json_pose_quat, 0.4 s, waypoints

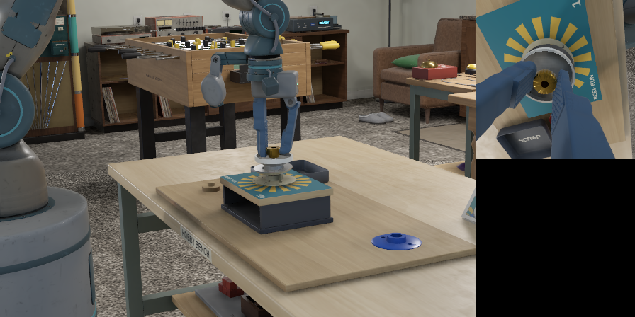R 520 -6 144, 0 0 -100, -83 55 1, 24. Camera -70 -1352 460, 36 91 -22, 93 -37 -4
{"arm": {"position": [0.520, -0.006, 0.144], "rotation": [0.001, 0.472, -0.881, -0.002], "gripper": 0.024}}

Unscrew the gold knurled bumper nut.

{"arm": {"position": [0.520, -0.017, 0.145], "rotation": [0.002, 0.833, -0.553, -0.003], "gripper": 0.000}}
